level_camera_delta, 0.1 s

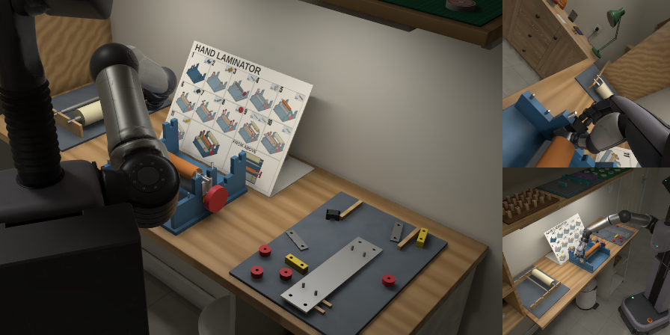R -277 798 1396, -2 100 -1, -73 -1 68, 21, tips 12 23 104, 18 56 106, 3 57 105, -10 72 102. Base. Camera 1779, 1 54 84, 100 -2 0

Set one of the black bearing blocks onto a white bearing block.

R500502500500500500506t500496500i500502500m500502500r500497500
